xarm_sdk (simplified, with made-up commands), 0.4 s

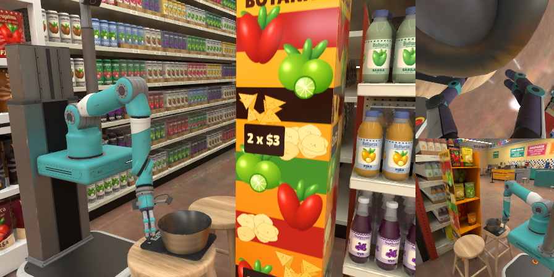R 453 -107 517, 38 -37 -85, 61 -59 53, 65, tips 0 -40 122, 10 39 123, -10 39 123. Camera 1068 -825 1020, -47 86 -20, 88 48 -1
arm.set_servo_cartesian([452.6, -107.3, 517.4, 147.8, 0.1, 45.7])
arm.set_gripper_position(521)
arm.move_thumb(0.0, -40.0, 122.0)
arm.move_index(9.7, 39.5, 122.9)
arm.move_middle(-9.7, 39.1, 123.3)

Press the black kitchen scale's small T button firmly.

arm.set_servo_cartesian([452.1, -108.0, 503.8, 147.8, 0.0, 45.8])
arm.set_gripper_position(526)
arm.move_thumb(0.0, -40.3, 121.9)
arm.move_index(9.7, 39.8, 122.9)
arm.move_middle(-9.7, 39.5, 123.3)
